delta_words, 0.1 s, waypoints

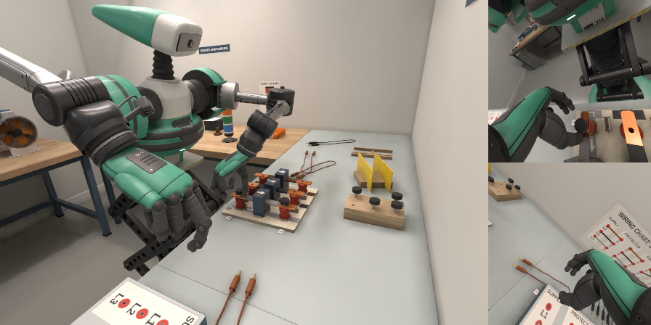R -109 223 309, 0 100 1, 94 0 -33, 40, tips 15 19 124, 24 74 125, 6 74 126, -10 41 66, -22 39 60. L -56 348 670, 5 100 0, 100 -5 2, 44, tips 16 -12 125, 24 -71 126, 7 -71 125, -10 -40 66, -22 -39 59. Base. Camera 1216, -2 36 93, 100 6 0

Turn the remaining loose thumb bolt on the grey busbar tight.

R right 0 open 1t499501500m500500500r500500500l501500499 L left 15 away 5 tipleft 3 close 15t497491499i500500500r500500500l501500500 B500500500
